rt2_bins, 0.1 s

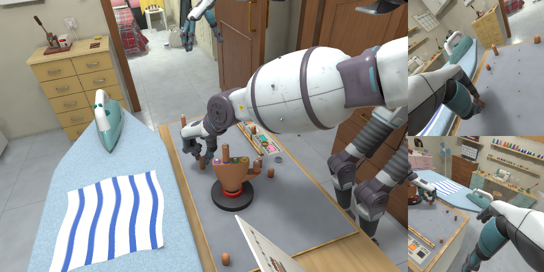R 662 -364 267, -6 25 -97, 97 24 0, 119, tips 21 -14 152, 30 130 154, 6 130 154. L 798 79 57, 2 -2 -100, -70 71 -3, 2, tips 21 -40 153, 26 -72 154, 9 -54 89. Camera 872 660 573, -13 -79 -60, -97 22 -10

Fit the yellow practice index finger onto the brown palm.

0 128 128 128 128 128 128 0 128 128 128 128 128 128 128 128 128 127 129 136 128 128 130 255 128 128 128 128 128 128 128 128 127
